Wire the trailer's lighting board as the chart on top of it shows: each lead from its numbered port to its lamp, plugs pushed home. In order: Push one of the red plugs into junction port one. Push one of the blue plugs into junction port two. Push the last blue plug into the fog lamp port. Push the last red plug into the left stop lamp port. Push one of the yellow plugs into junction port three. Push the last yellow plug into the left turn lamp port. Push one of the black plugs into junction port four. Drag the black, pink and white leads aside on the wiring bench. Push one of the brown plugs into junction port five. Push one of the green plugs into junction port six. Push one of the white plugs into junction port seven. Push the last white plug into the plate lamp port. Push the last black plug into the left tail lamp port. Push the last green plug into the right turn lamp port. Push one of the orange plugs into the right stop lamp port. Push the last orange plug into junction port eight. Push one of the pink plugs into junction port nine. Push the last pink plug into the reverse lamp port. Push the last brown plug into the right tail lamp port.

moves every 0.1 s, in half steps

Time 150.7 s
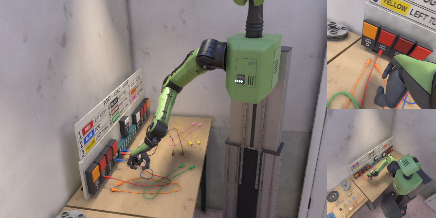C523 R468704544503597477403508522012t517528607i517567608m506543574r490541566e511622613

hold
hold
R500500500500500500500
B499500499
B493500493
B481500481
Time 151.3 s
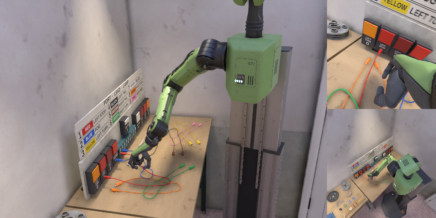C523 R469704547503597477403509522012t517528607i517567608m506543574r490541566e512621615

R504498505 B468501466
B457502454
R505496510 B448503445
B442503440
B439503438
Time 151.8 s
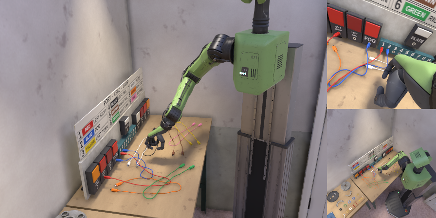C523 R487704595499597476409509541012t517528607i517567608m506543574r490541566e539621649

B439503437
B443503440
B449503446
B458502457
B469501469
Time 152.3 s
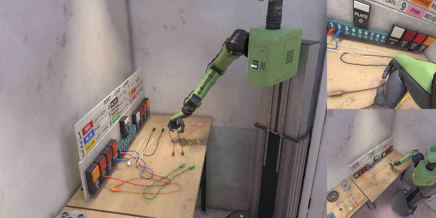C523 R515704639493597477419509558012t517528607i517567608m506543574r490541566e579621683

B482501482
R494502494
R493502493
R496502495
hold
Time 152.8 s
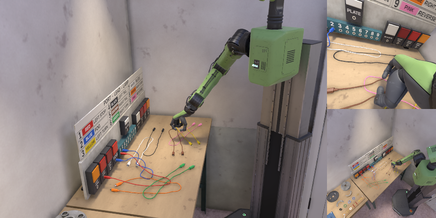C523 R517704641493597477420509560012t517528607i517567608m506543574r490541566e586621687

hold
hold
hold
hold
R510504499501482498500
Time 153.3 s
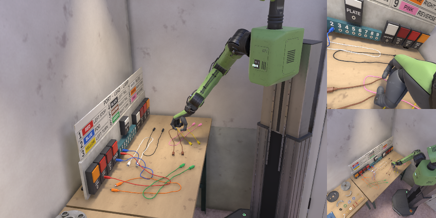C523 R518704642494597477419509559012t517528607i517567608m506543574r490541566e586621687

R524510503499462497500
R536514506498446496500
R542516508498436496500
R547518508495432497500
R550520510489432498500
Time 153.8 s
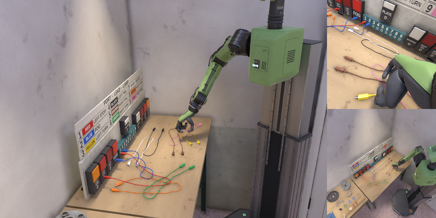C523 R529708643510596476401512506012t517528607i517567608m506543574r490541566e585610693

R553520517485438502500
R554518522482448505500
R549518524481462507500
R540516518482476510500
R531516507487488509500
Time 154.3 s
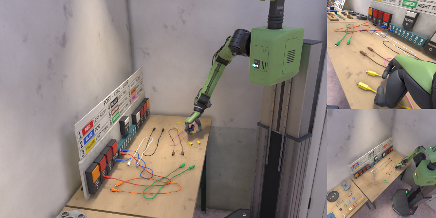C523 R542714648515593466405504468012t517528607i517567608m506543574r490541566e590607695

R520514498492498505500
R509508496
hold
hold
R503502488502500501500t500501500
